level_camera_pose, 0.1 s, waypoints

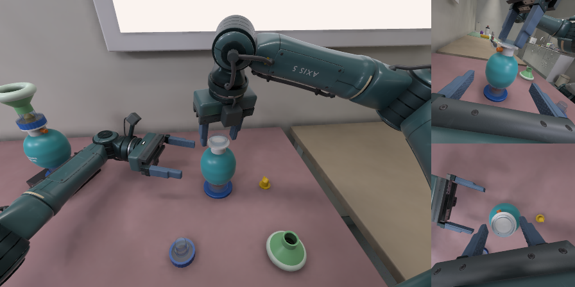R 7 259 376, -10 97 24, 93 1 36, 62. L -80 333 390, 98 7 -17, -17 -2 -99, 110. Base. Camera 431, 0 59 80, 100 0 0
R502565344490597524593501536062 L480583347598507483483498401110 B500500500

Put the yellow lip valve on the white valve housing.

R502564344490597524593501536062 L480583347598508483483499401110
